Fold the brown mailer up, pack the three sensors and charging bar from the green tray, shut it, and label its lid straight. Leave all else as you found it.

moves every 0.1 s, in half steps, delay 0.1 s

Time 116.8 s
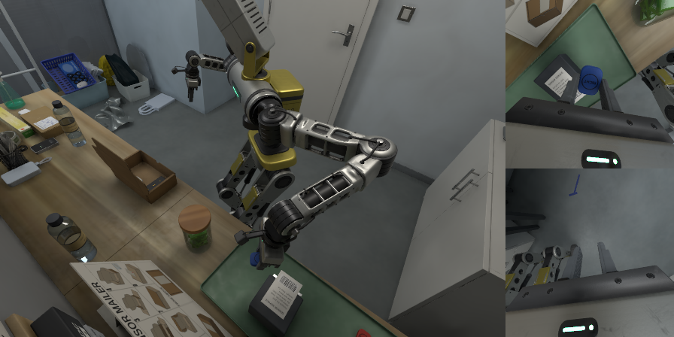C546 R431680547483598495469499595030e504647576 L517666324483599499497501600037e588601361

L383474562502464502500
L385478563500464502500
L387480567500466502500
L389486571500466500500
L391490575500466500500
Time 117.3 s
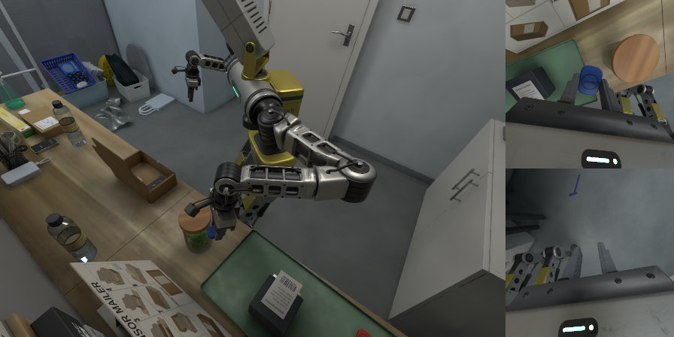C546 R431680547483598495469499595030e504647576 L486659341484598493466501594037e567604342

L396496581502468502500
L398500585502468502500
L402510591500468500500e339542489
L410520596500470500500
L425534602500474502500
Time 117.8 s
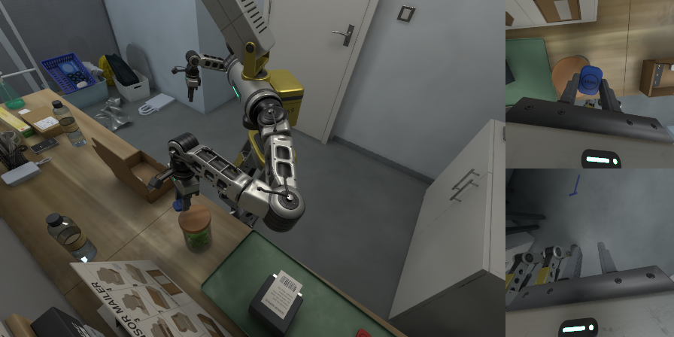C546 R431680547483598495469499595030e504647576 L458659363487599489439501579037e525617331

L437550605500476502500
L449560606500478502500
L453564610500480500500
L449562608502482500500
L439556607502486502500
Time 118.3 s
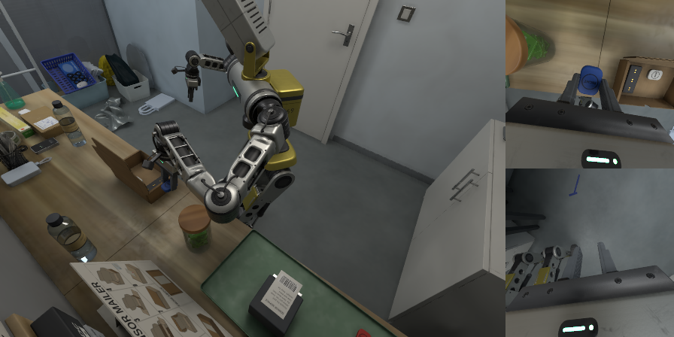C546 R431680547483598495469499595030e504647576 L441672391490598486423501564037e491629343

L425544602500492502500e414522588
L412534598500496502500e418510596
L404526595e427506604
L402526591e435500609
L402528589
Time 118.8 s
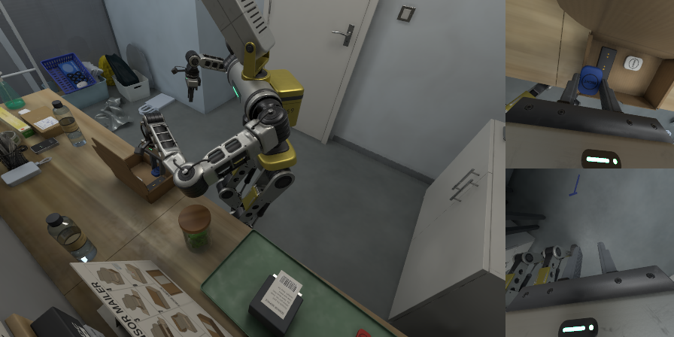C546 R431680547483598495469499595030e504647576 L420684419491598485418501558037e468635369

L408528582
L440518553
L477506519
hold
hold
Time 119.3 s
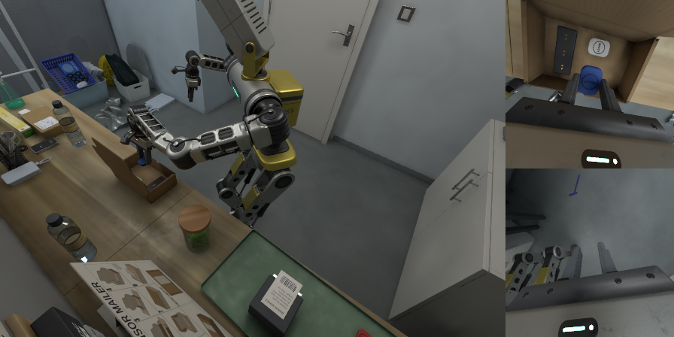C546 R431680547483598495469499595030e504647576 L402689435490598485418501558037e458634392

hold
hold
L504538494
L506574492
L506584494
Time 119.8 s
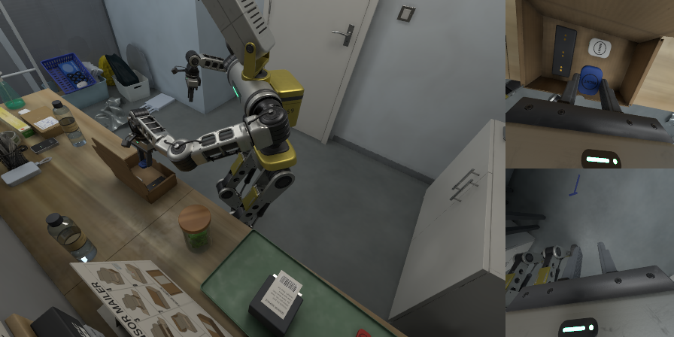C546 R431680547483598495469499595030e504647576 L403695435490598485418501558037e459636392

L502572498500502500500
L500554500
L500536500e502508508
L500518500
hold
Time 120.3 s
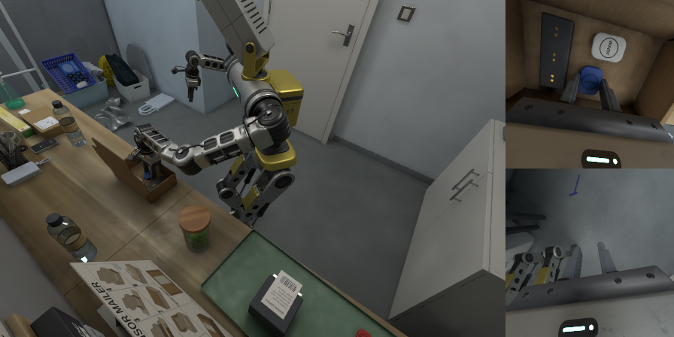C546 R431680547483598495469499595030e504647576 L403710434490598485419501559037e461643394

hold
L502500500500500500514
L500500500500500500508
L500500500
hold
L500494500
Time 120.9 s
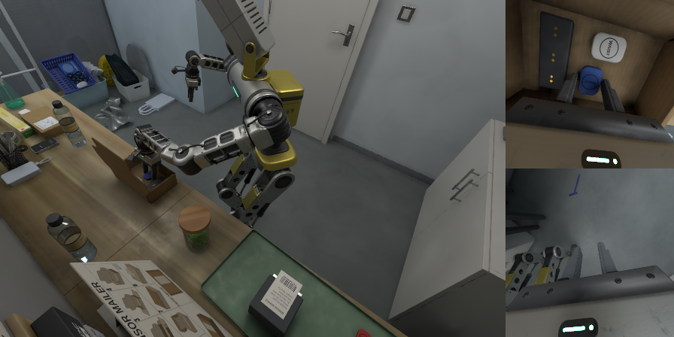C546 R431680547483598495469499595030e504647576 L403710434490598486419500559045e461643395

L500468500
L502436498500500500517
L506402496
L516386489
L546410460e511468425
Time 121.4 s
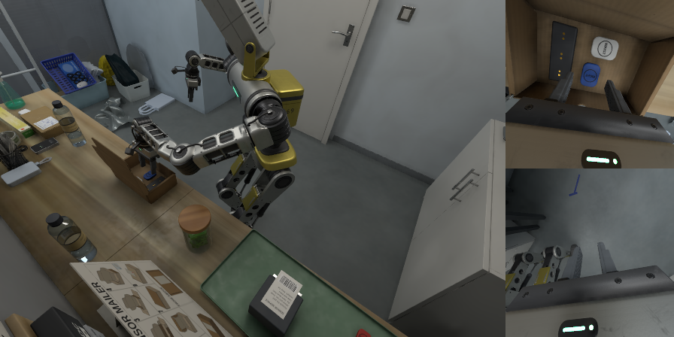C546 R431680547483598495469500595030e504647576 L404697434490598486419500559062e460638390

L577446426498500500500e533486394
L592470406e551494384
L594480404498500500500
L592478402
L587474400498498500500
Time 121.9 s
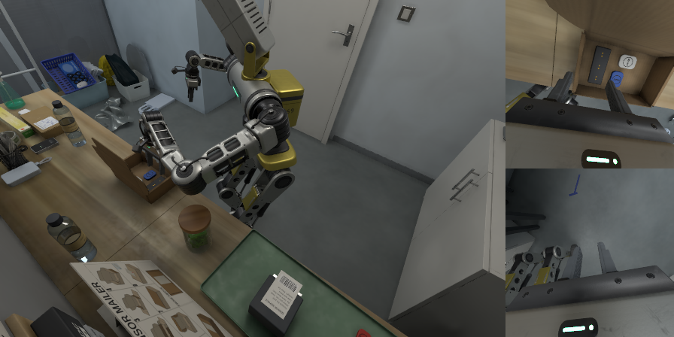C546 R431680547483598495469500595030e504647576 L423682415488598485419499559062e470634364

L577464396
L567452395
L557442393500500496500
L551438394502500496500e597452437
L555442393502500496500e608452445
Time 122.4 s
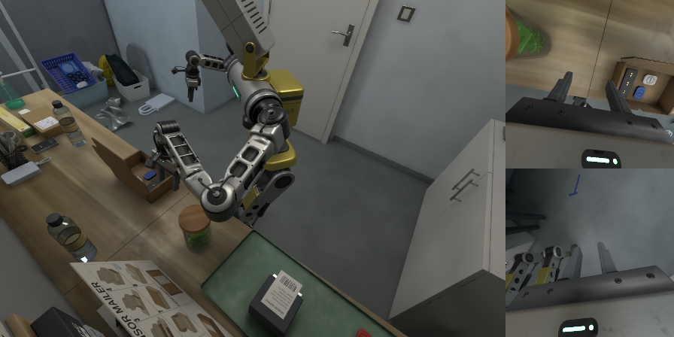C546 R431680547483598495469500595030e504647576 L442670388488598484419500559062e494628341

L563450395502500496500
L577466398
L590480404
L600490409
L604498415
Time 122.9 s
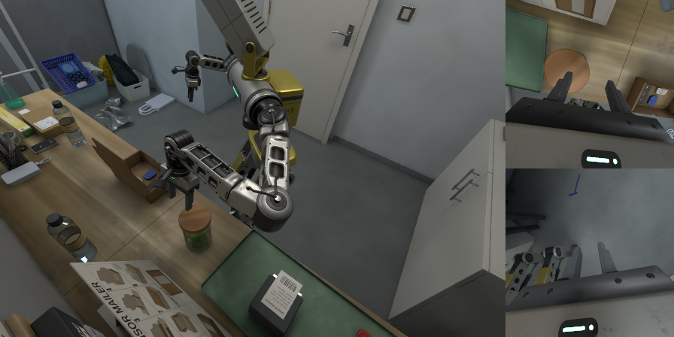C546 R431680547483598495469500595030e504647576 L461659360490598486419500559062e527617331

L606504419
L609510423498500500500e645450555
L611516427496500502500e640452574
L613520433494500504500e624458586
L617524436494500502500e608466593
